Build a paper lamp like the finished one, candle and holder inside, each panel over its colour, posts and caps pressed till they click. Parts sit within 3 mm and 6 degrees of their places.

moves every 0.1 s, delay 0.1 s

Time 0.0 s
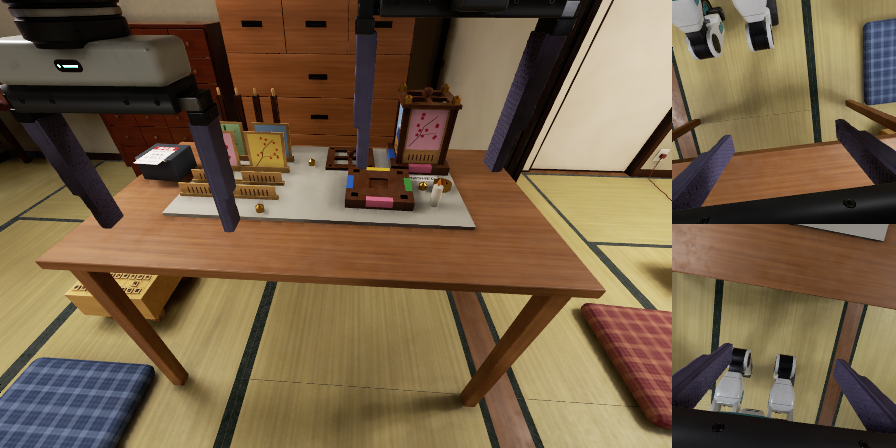C539 R524534319500600500600500495128e580481270 L453549312500600500400500505128e392494271 E503539

hold
R500498500 L500498500
R500494500e500494500 L500494500e500494500
R500489500e500488500 L500489500e500488500
R500483500e500483500 L500483500e500483500
R500479500e499480500 L500479500e500480500
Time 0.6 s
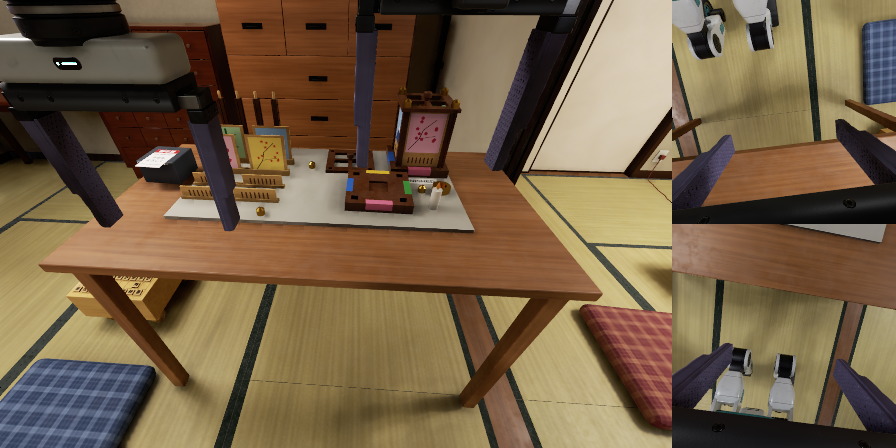C539 R524534319500600500600500495128e579481270 L453549313500600500400500505128e392495271 E503539

R500474500e498478500 L500474500e501478500
R500477500e499479500 L500476500e501479500
R500480500e500480500 L500480500e500480500
R500481500e500480500 L500481500e500480500
R500480500e500480500 L500480500e500480500
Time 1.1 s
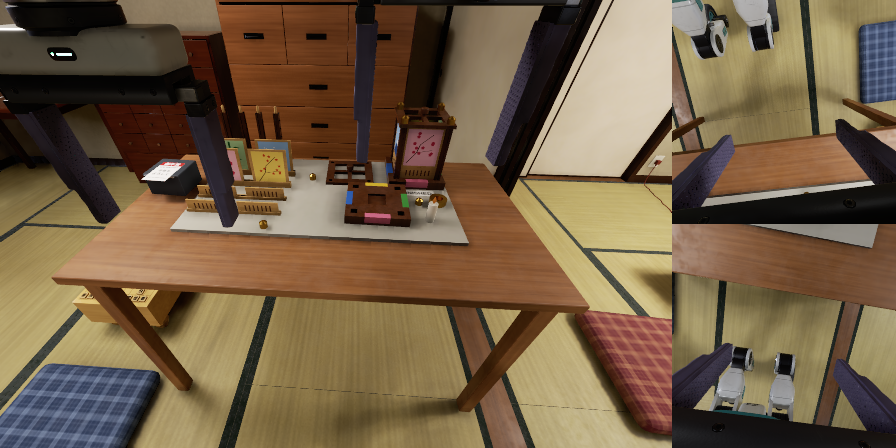C539 R524533319500600500600500495128e579481270 L453547312500600500400500505128e392495271 E503539

R500480500e500480500 L500480500e500480500
R500481500e501480500 L500481500e500480500
R500481500e501480500 L500481500e500480500
R500480500e500480500 L500480500e500480500
R500480500e500480500 L500480500e500480500
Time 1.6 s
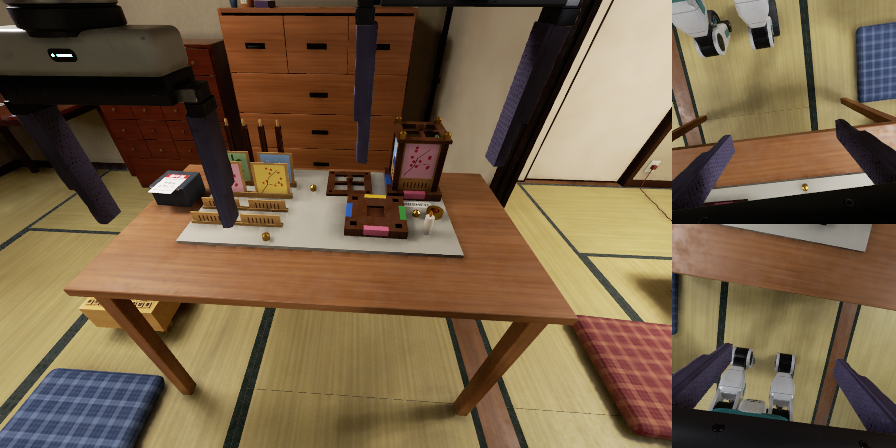C539 R524533319500600500600500495128e579481270 L453548312500600500400500505128e392495271 E503539

R500480500e500480500 L500480500e500480500
R500480500e500480500 L500480500e500480500
R500480500e500480500 L500480500e500480500
R500481500e500480500 L500481500e500480500
R500481500e500480500 L500481500e500480500
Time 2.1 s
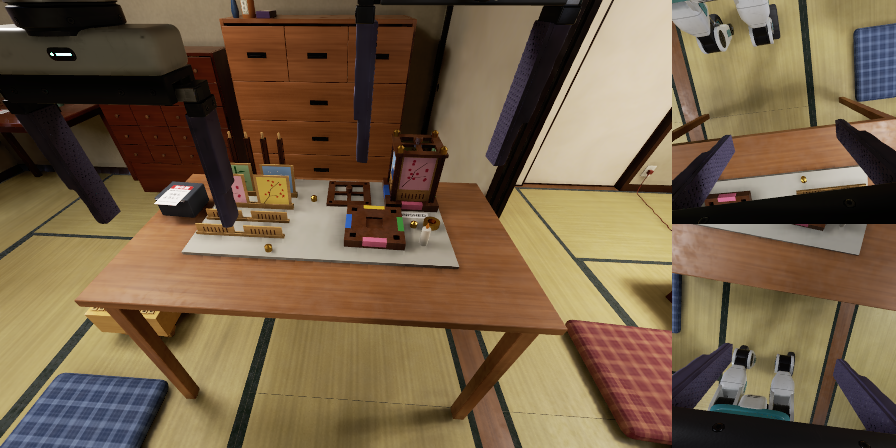C539 R524533319500600500600500495128e579481270 L453547312500600500400500505128e392495271 E503539

R500482500e501481500 L500482500e500481500
R500486500e502482501 L500487500e499483501
R500493500e502489501 L500493500e499489501
hold
hold
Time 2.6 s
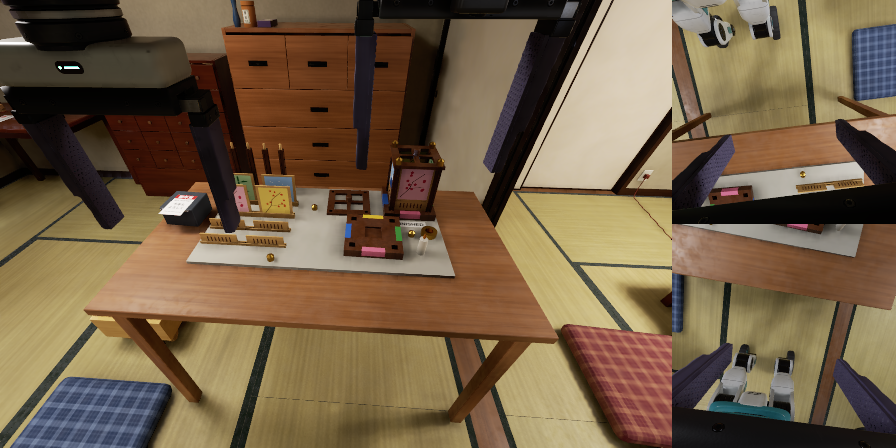C539 R524535319500600500600500495128e580481270 L453550312500600500400500505128e392494271 E503539

hold
L500499500
hold
B503500501
B514500504
B529500508
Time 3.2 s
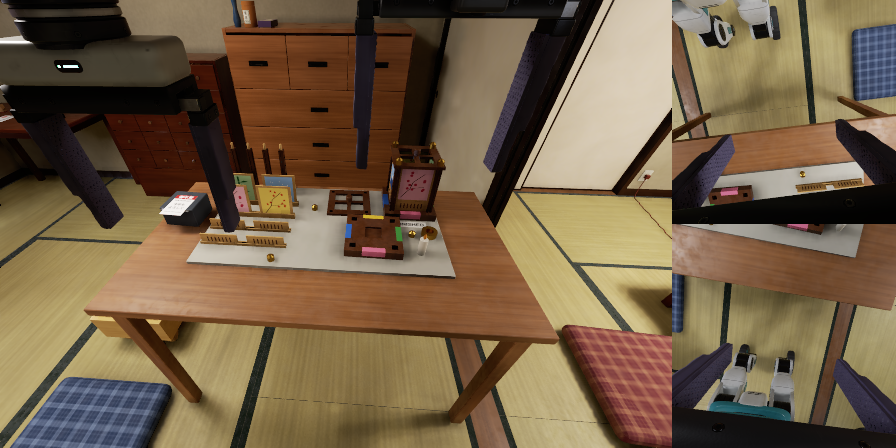C539 R524534319500600500600500495128e580481270 L453549313500600500400500505128e392494271 E503539

B543500511
B552501514
B555501515
B553501515
B545500513
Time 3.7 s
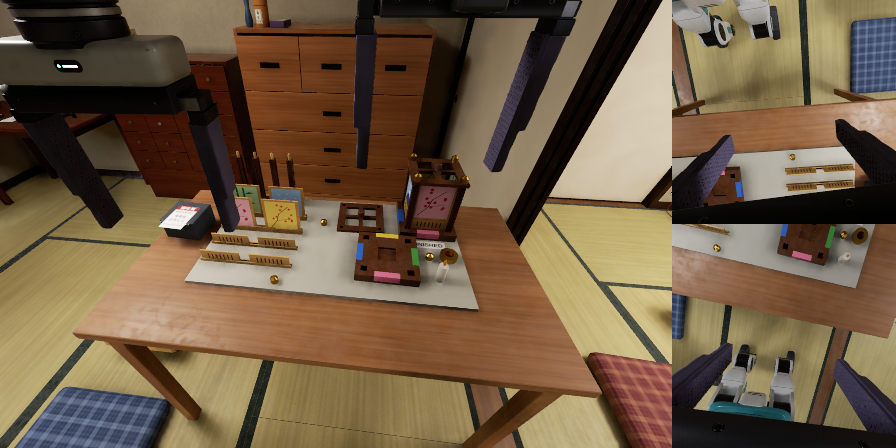C539 R524534319500600500600500495128e580481267 L453549312500600500400500505128e392494268 E503539

B533500509
B518500505
B506500498
B504500487
B510500474
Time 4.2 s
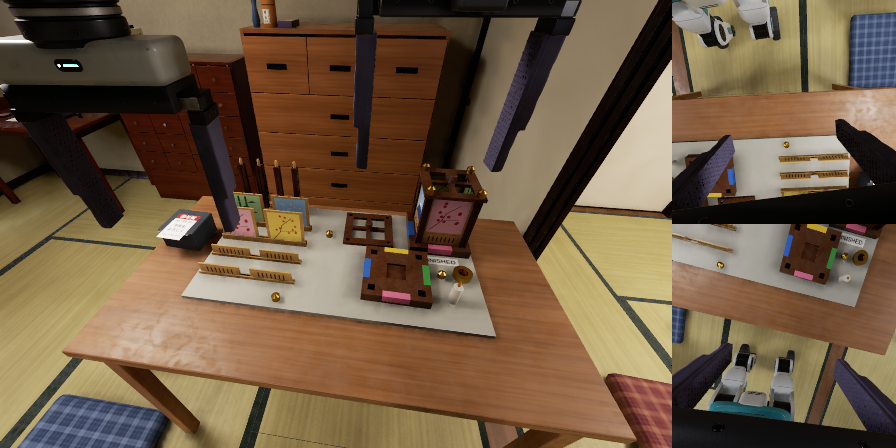C539 R524534319500600500600500495128e579481271 L453549312500600500400500505128e392494270 E503539

R502501502 B517500461
B524499449
L502500501 B528498440
B531498433
R502500500 B533498429
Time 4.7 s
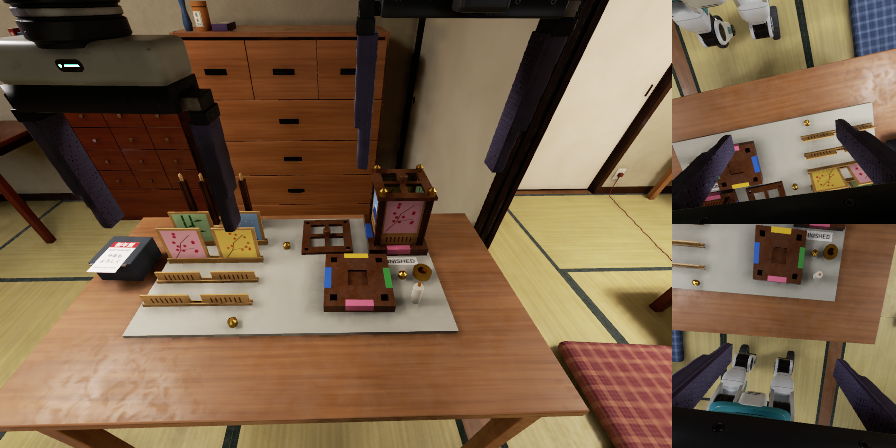C539 R524534319500600500600500495128e578481271 L454549313500600500400500505128e390494267 E503539

B534498427
B534498427
B532498430
B529498436
B525499445
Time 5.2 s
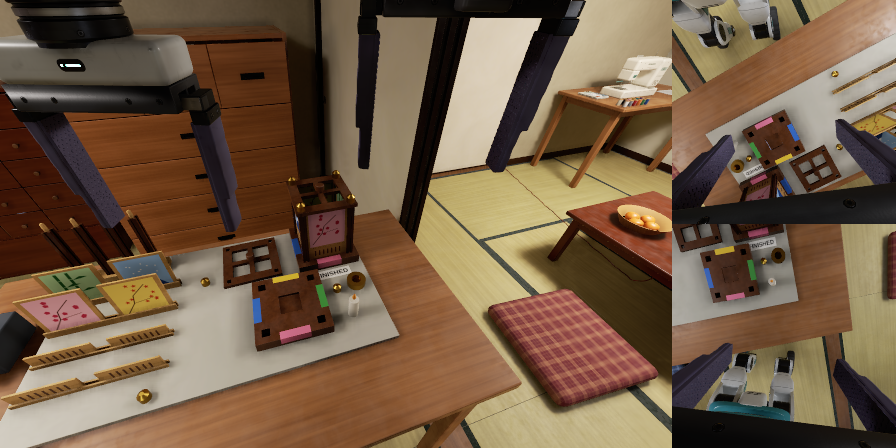C539 R525534319500600500600500495128e579481270 L454549312500600500400500505128e391494267 E503539

B520499455
B515499467
R499499499 L499500499 B509500480
B503500492
R497500499 L498500499
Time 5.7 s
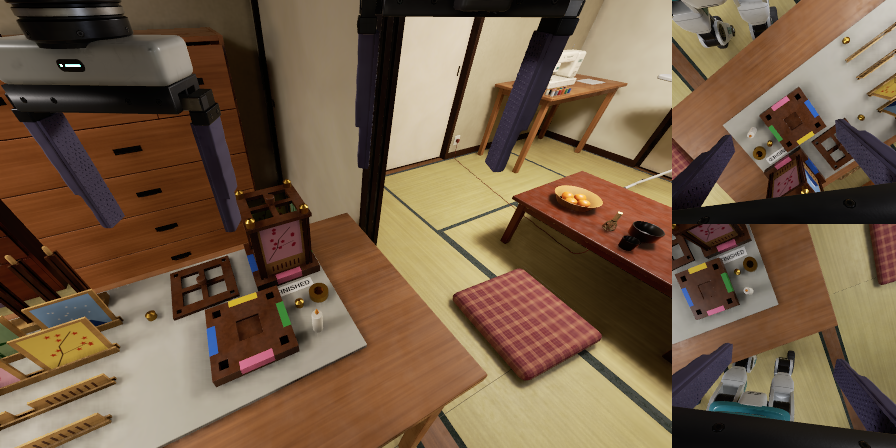C540 R525534319500600500600500495128e580481270 L453549312500600500400500505128e392494270 E503539

hold
R500500501
hold
hold
hold
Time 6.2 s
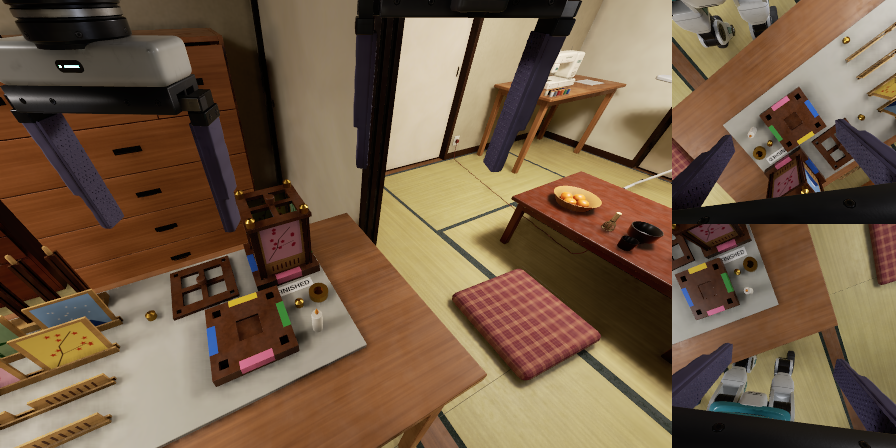C539 R524534319500600500600500495128e580481270 L453549313500600500400500505128e392494271 E503539

E503500
E520503
E550506
E584510
E610513
E620515
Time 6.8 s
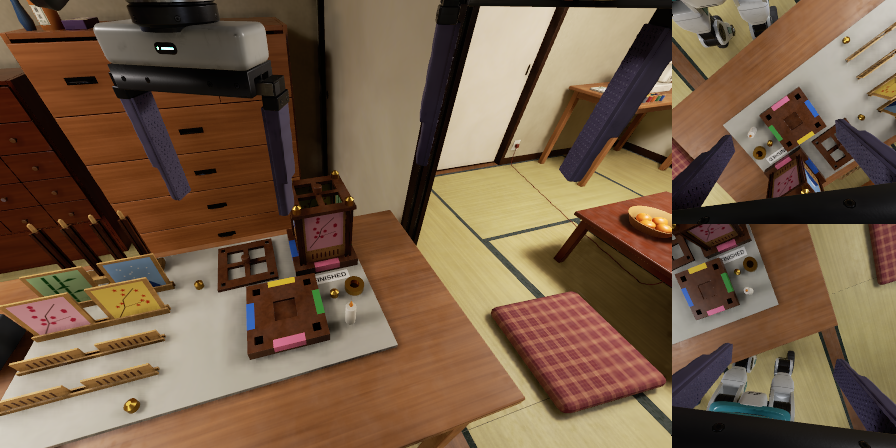C541 R545534311500600500596500472128e587480251 L474549321500600500404500528128e404494295 E516541

E614514
E590511
E556507
hold
hold
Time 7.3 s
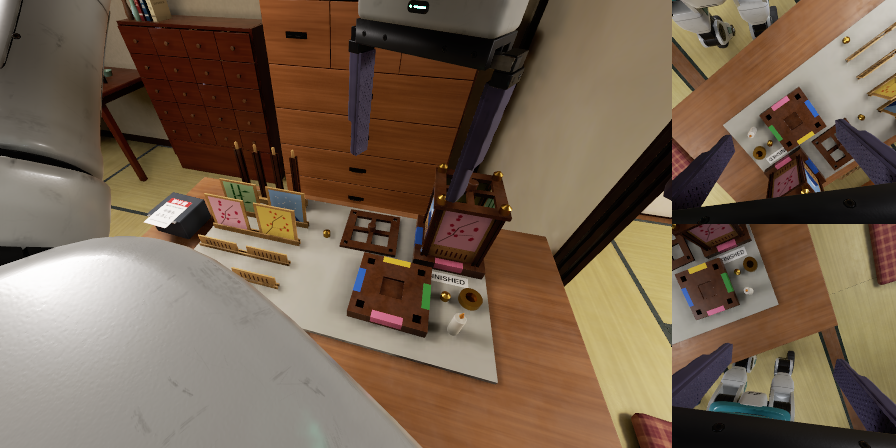C545 R578533280500600500570500429128e586479207 L521547323500600500430500571128e448492334 E545545

hold
hold
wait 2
R503500496500501500500 L507505502500500500460
R508500490500503500500 L516512503500501499460
R517500480500507500500 L523526504501503499460
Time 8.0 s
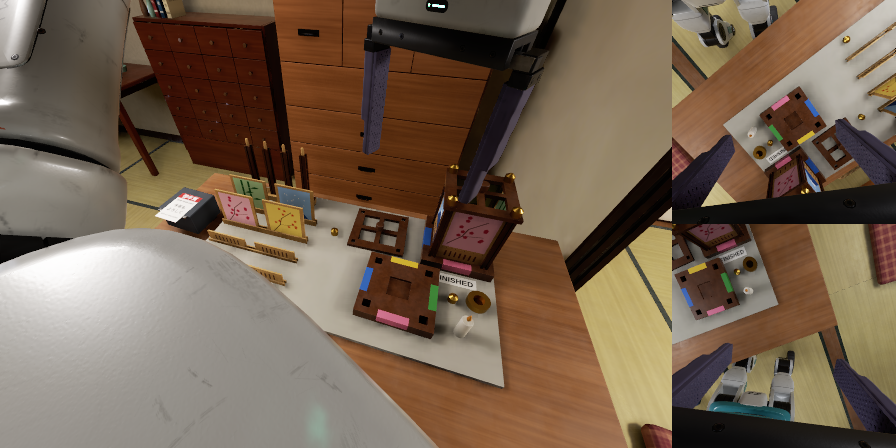C545 R580533278500600500568500427128e586479204 L525548323500600500431500573128e451493335 E546545

R525500471500511500500 L527538506501504498500
R530500464500513500500e511502465 L529544506501504498460e522512506
R533500461500513500500e509503462 L529545506501504498474e524512505
R533500459500514500500e509506462 L529545506501504497500e525515505
R534500459499514500500e509509464 L530545507502504497500e525517505
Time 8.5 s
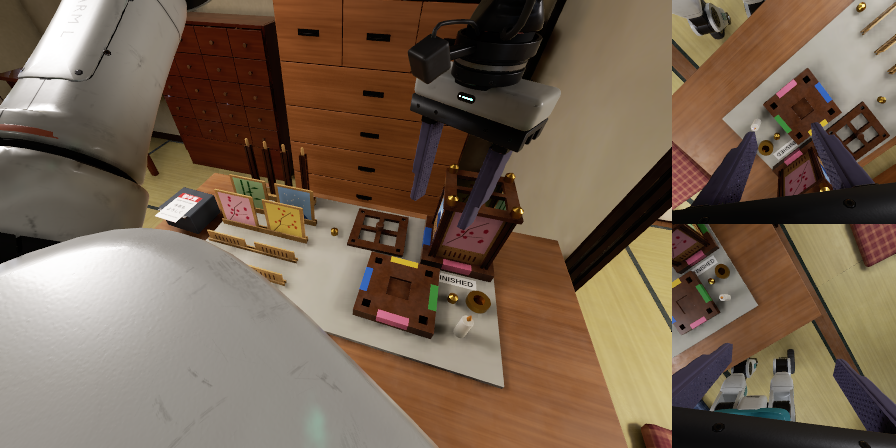C545 R593533262500600501553501415128e592480188 L539568326502600501436501577068e463498338 E546545

R534500459499514500500e507510467 L529545507502505497500e526518503
R534500459499514500500e505510468 L529545506501505497500e527520502
R533499459500515500500e504511470 L529545507501504497500e527522501
R533499460500515500500e503512472 L530545507502504497500
R534500460499514499500e503513475 L530545507502504498500
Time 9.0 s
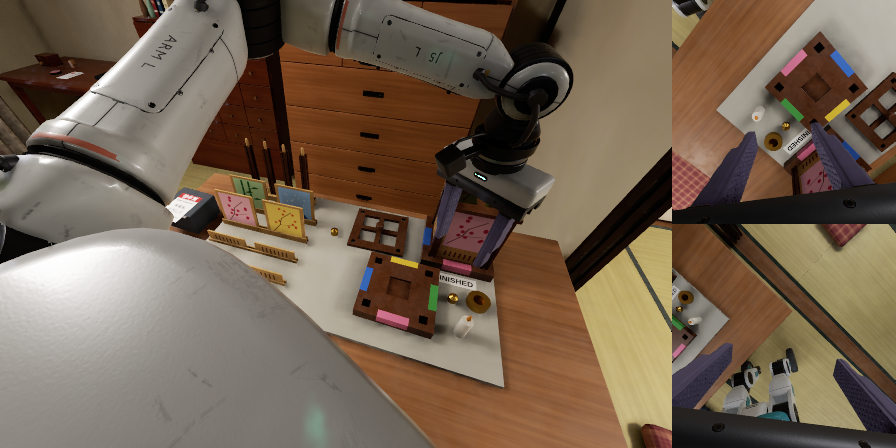C545 R612532239499600501527501404128e595486169 L555593329506600503443501582068e478509340 E546545

R534500460499514499500e505516478 L529545507502504498500
R534500459499514500500e507519480 L529545506502504497500
R534500459499514500500e504517482 L529545506502505497500
R534501459499514499500e501512485 L530545507502505497500
R534500460499514499500e500510487 L530545507502504497500
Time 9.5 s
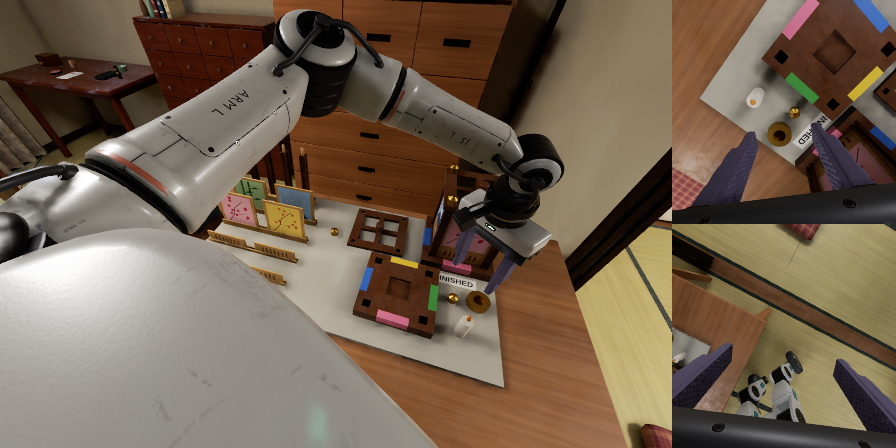C545 R631533217499600501500501400128e598495156 L571619333510599505450501587068e495524337 E546545

R533499460500514500500e500507490 L529544507502504498500
R533500460500514500500e499504493 L527543507501503498500
R534500460499514499500e499501497 L520534505501502498500
R532499462499513499500e500499501 L511524503
R523499472499510499500e500498503 L504512502
